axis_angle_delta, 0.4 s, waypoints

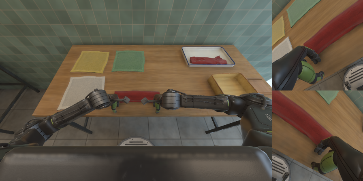R 326 -123 22, -23 0 -97, 97 -1 -23, 30, tips 15 24 125, 23 69 125, 6 70 126, -10 40 66, -21 39 60. L 328 122 23, -24 -2 -97, -97 1 24, 30, tips 15 -24 124, 23 -70 126, 7 -70 125, -10 -40 66, -21 -40 59. Base. Head 0 57. Camera 92 0 586, 54 0 -84, 0 -100 0

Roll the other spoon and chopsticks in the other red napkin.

right position: -0.7 0.0 0.0; rotation: 0.02 0.94 0.34 0.9; gripper: 3.0; thumb: 0.0 0.0 0.0; index: 0.0 0.0 0.0; ring: 0.0 0.0 0.0; little: 0.0 0.0 -0.1
left position: -0.6 0.0 0.0; rotation: -0.03 1.00 0.01 0.6; gripper: 3.0; thumb: 0.0 0.0 0.0; index: 0.0 0.0 0.0; middle: -0.1 0.0 0.0; ring: 0.0 0.1 -0.1; little: -0.1 0.0 0.0
base: 0.0 0.0 0.0
